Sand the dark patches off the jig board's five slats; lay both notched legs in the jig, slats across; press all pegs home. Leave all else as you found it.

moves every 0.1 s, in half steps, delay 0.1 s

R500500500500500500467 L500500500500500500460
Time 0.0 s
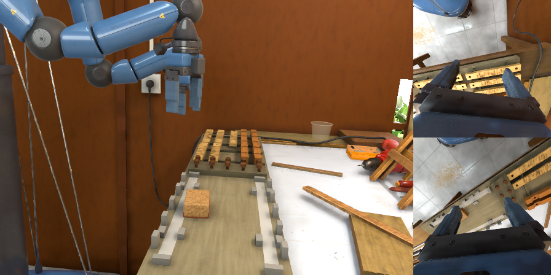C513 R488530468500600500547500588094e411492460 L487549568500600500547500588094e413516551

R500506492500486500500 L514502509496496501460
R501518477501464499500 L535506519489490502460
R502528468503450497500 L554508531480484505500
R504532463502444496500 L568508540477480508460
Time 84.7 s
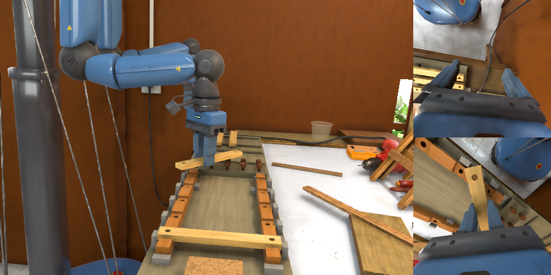C513 R502562456500600500438500579025e423504475 L485551612500600499509501600093e413504578

R508500380499548501500
R506500379497548500500
R508500377497550500500
R508498380499550499500
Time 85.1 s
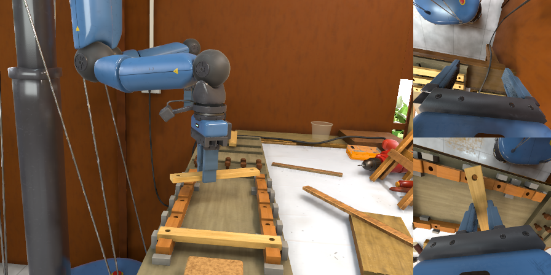C513 R503562430500600500471500596025e433504472 L485551612500600499509501600093e413504578

R506498390499546499500
R506502404499542501500
R505512427499530501500
R503522453499516499500
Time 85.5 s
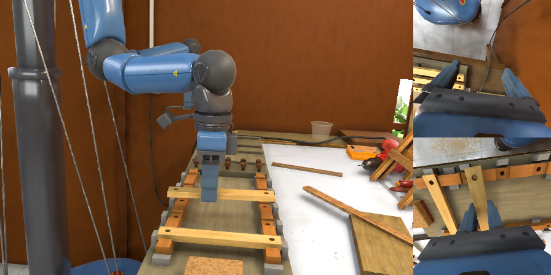C513 R505562407500600500504500600025e444502462 L485551611500600499509501600093e413504578

R502524479499508499500
R502518493
hold
R500502500
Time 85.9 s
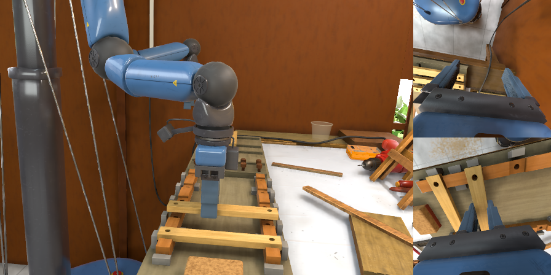C513 R505567402500600500510500600025e447501458 L485551611500600499509501600093e413504578

hold
hold
R500504500500498497500
R501508501500498494500
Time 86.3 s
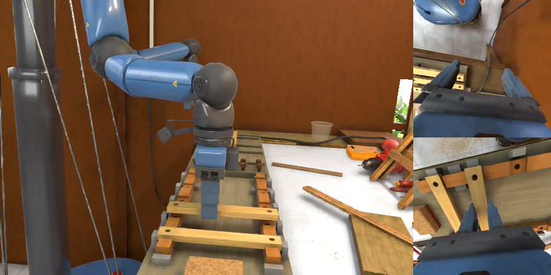C513 R505567402501600500510500600025e447501458 L485551611500600499509501600093e413504578

R503508500500500494500
R501506499499500496500
R497504500
R493504501
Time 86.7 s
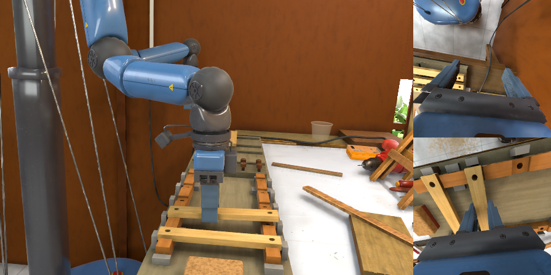C513 R505569402504600499509500600025e446501458 L485551612500600499509501600093e413504578

R496506501500500503500
R499508501501500507500
R500508500
R500504500501500504500
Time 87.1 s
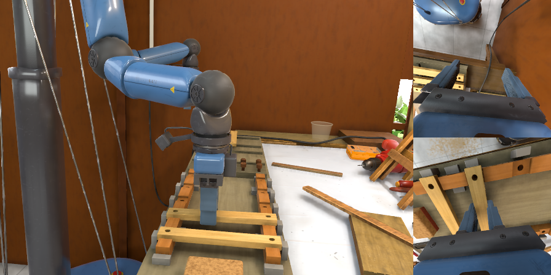C513 R505571403501600500509500600025e447501458 L485551612500600499509501600093e413504578

R500504500
hold
R500502500
hold
R500502500500500500511
hold
